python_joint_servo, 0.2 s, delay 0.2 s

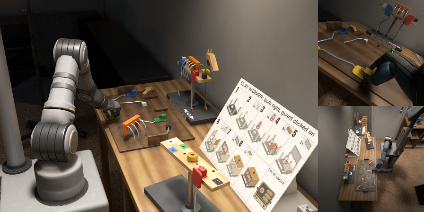R joints -64 40 7 100 -83 31 146, 309 480 29, 0 38 -93, 100 2 0, 4, tips 13 27 104, 13 51 105, 6 37 55. Torso joints 575. Base. Camera 43 -902 761, 29 85 -44, 95 -32 0
arm.servo_j([-1.118, 0.703, 0.122, 1.743, -1.448, 0.534, 2.550])
arm.gripper.move(0.004)
arm.move_thumb(0.013, 0.027, 0.104)
arm.move_index(0.013, 0.051, 0.105)
arm.move_middle(0.006, 0.037, 0.055)
torso.move(0.575)
base.move(0.000, 0.000, 0.000)

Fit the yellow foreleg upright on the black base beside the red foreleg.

arm.servo_j([-1.101, 0.657, 0.140, 1.754, -1.399, 0.548, 2.485])
arm.gripper.move(0.000)
arm.move_thumb(0.016, 0.052, 0.094)
arm.move_index(0.018, 0.027, 0.094)
arm.move_middle(0.006, 0.037, 0.054)
